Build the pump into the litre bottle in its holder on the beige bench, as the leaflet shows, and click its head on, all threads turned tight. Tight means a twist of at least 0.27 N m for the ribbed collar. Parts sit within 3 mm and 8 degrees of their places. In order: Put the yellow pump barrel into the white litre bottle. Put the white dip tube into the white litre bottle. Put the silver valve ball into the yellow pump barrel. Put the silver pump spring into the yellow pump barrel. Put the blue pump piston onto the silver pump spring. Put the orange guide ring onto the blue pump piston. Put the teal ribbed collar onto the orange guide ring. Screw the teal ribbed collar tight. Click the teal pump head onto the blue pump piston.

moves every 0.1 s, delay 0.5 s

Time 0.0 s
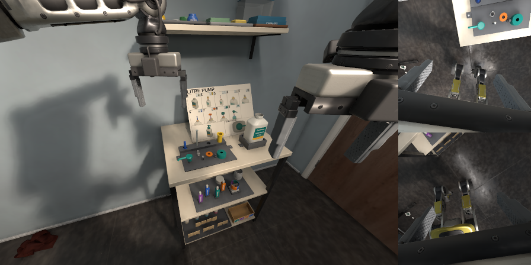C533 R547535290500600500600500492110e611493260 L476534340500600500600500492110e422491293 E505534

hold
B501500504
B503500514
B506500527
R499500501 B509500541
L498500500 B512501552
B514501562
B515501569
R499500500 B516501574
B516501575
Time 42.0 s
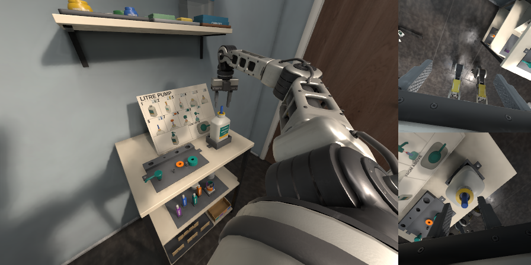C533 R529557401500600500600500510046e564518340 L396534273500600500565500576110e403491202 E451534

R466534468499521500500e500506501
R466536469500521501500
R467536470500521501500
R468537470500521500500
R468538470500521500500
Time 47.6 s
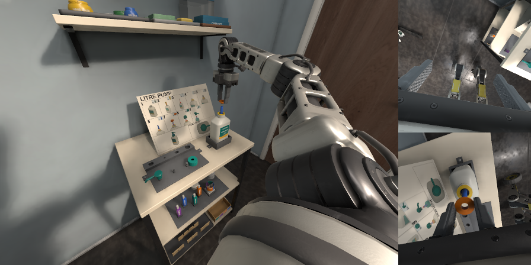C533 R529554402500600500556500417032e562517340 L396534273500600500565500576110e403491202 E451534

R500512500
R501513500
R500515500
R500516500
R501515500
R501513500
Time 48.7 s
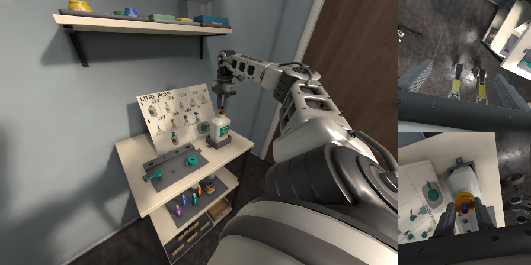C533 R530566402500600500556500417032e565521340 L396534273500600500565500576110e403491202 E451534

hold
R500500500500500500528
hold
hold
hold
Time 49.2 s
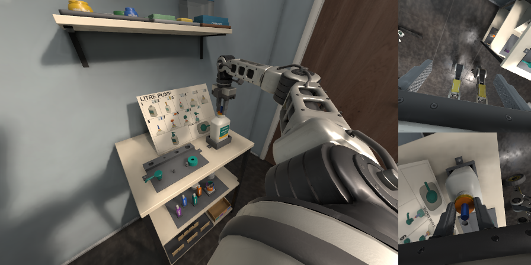C533 R529569402500600500556500417032e565522340 L396534273500600500565500576110e403491202 E451534

hold
hold
R500490499
R499481498
R493486491
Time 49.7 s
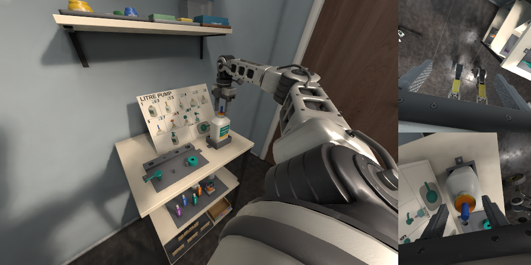C533 R529569402500600500556500417060e565522340 L396534273500600500565500576110e403491202 E451534

R485499483
R478512474
R473521468500499500500
R471527466
R471529466500499501500e503503499
R471530466
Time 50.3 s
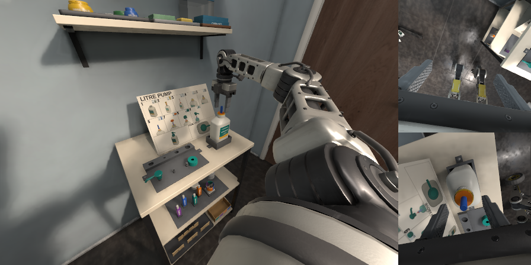C533 R528564400500600500556500417060e565521340 L396534273500600500565500576110e403491202 E451534

R471530467499499501500
R472532467499499500500
R473533468500499500500
R475533470
R478533474500499501500
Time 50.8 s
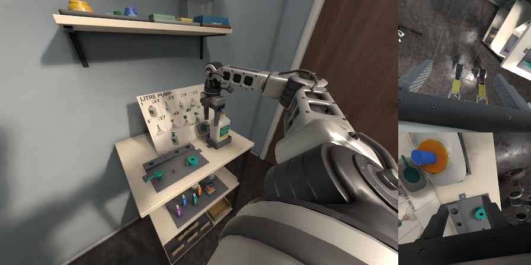C533 R514575384501600501557500418060e569524338 L396534273500600500565500576110e403491202 E451534

R483529480
R489522487499499500500
R495512494
hold
hold
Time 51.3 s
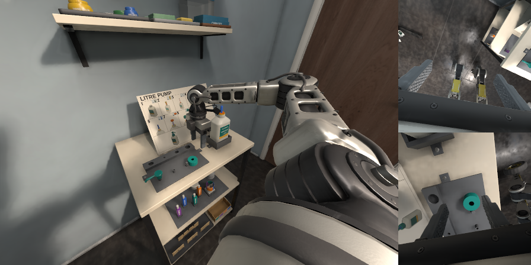C533 R499592366500600501558500419060e565525340 L396534273500600500565500576110e403491202 E451534

hold
hold
R500507501
R500515501
R500518500
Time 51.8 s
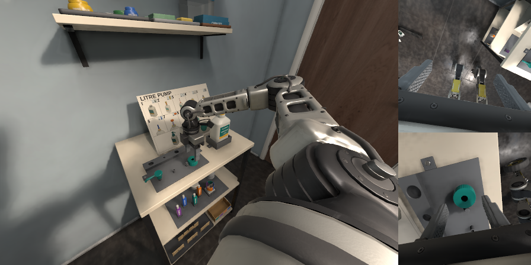C533 R494601360500600500560500420060e560526342 L396534273500600500565500576110e403491202 E451534

R500517500
R500514500
R500510500
hold
hold
R500500500
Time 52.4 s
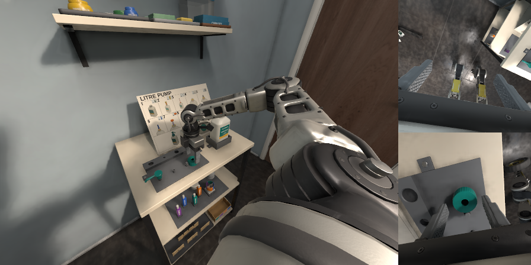C533 R494607360500600500560500420060e559528343 L396534273500600500565500576110e403491202 E451534

hold
R500500500500500500481
hold
hold
hold
hold
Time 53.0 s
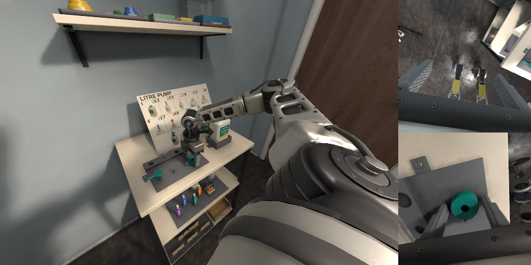C533 R494611360500600500560500420060e558528343 L396534273500600500565500576110e403491202 E451534

R500500500500500500493
R500500500500500500504
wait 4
R500488500
R501474500500499500500
R502461502500495500500
R504453505500491500500
R508451509500485500500
R512452514500480500500
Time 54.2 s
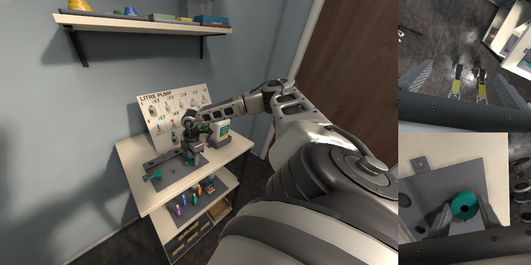C533 R494610360500600500560499420046e559528343 L396534273500600500565500576110e403491202 E451534

R516455519500479500500
R519458523500479499500
R522461526500478499500
R524464528500478500500
R526467531500478500500
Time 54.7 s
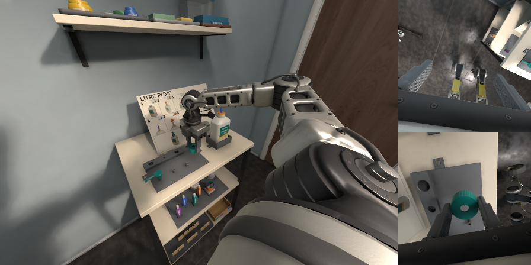C533 R496590363500600500570500428046e564525341 L396534273500600500565500576110e403491202 E451534

R528470533501478499500
R528474534501478499500e496489500
R529477535500478500500e494490501
R530481535500478500500e491490502
R528488533501479499500e489492503
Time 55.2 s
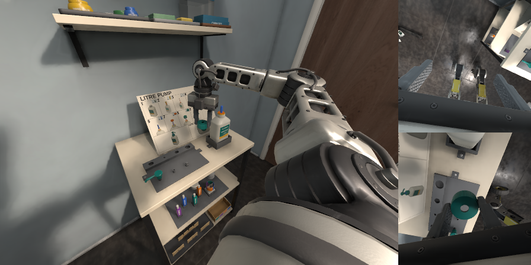C533 R508566377499600500594501465046e568523339 L396534273500600500565500576110e403491202 E451534

R522496526501482499500
R514504518501487499500
R507505510501493499500
hold
hold
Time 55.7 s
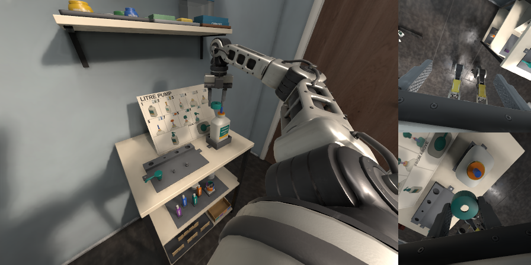C533 R522554393499600499600501501046e565519339 L396534273500600500565500576110e403491202 E451534

hold
R500509500
R500517500
R500519500
R500515500
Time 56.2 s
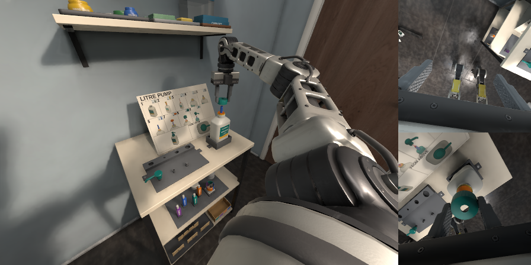C533 R529554401500600500598500521046e562518340 L396534273500600500565500576110e403491202 E451534

R500512499
R500510500
R500509500
R500509500
R500509500
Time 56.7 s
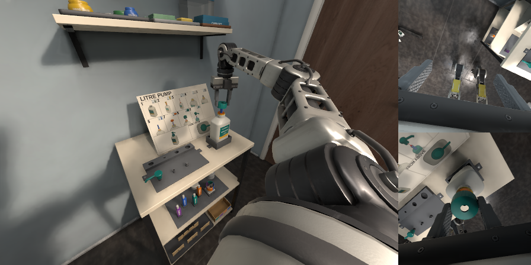C533 R529560401500600500598500521046e564520340 L396534273500600500565500576110e403491202 E451534

R500508500
R500509500
R501509500
R501507500
hold
